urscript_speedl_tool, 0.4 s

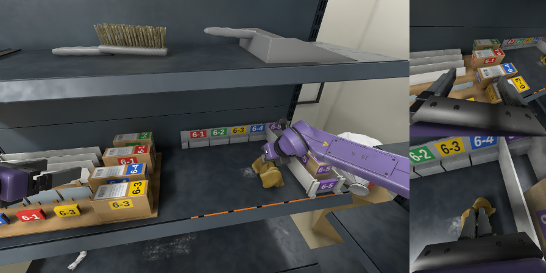R 227 449 515, -10 82 57, 98 0 17, 9. L -356 321 326, 22 52 83, 97 0 -26, 94. Base. Head 0 34. Camera 1398, 0 57 82, 100 0 0

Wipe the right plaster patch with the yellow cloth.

speedl(in_tool([0.002, 0.000, 0.031, 0.00, 0.00, 0.00]), a=5) # right
rq_move(241) # right
speedl(in_tool([0.000, 0.000, 0.000, 0.00, 0.00, 0.00]), a=5) # left
rq_move(0) # left
set_base([0.000, 0.000, 0.000])
set_head([0.00, 0.00])
